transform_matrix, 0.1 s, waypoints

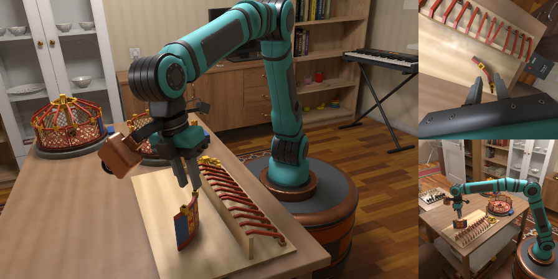R 844 -9 143, -8 16 -98, 9 98 15, 26. Base. Camera 1317 313 489, -80 -45 -40, -47 88 -6
matrix: -0.993 0.087 -0.077 0.844 0.074 0.984 0.160 -0.009 0.089 0.153 -0.984 0.143; gripper: 0.026
base: 0.000 0.000 0.000

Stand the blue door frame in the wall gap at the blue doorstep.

matrix: -0.993 -0.119 -0.018 0.847 -0.119 0.993 0.023 -0.005 0.015 0.025 -1.000 0.141
base: 0.000 0.000 -0.001
